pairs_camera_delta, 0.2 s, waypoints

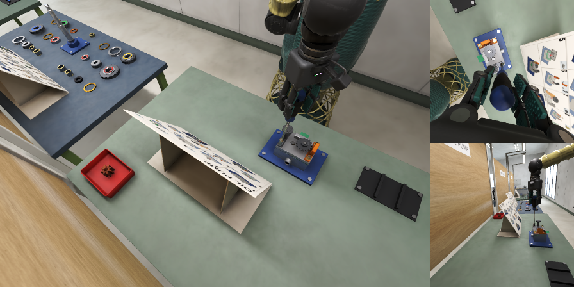R 202 -98 514, 8 52 85, -95 30 -10, 42. Base. Camera 674, -8 -52 -85

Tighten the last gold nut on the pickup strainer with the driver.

position x=+0 y=+0 z=+0 rotation rx=-2.1 ry=-13.6 rz=-22.2 | base forward=+0 left=+0 turn_left=+0.0
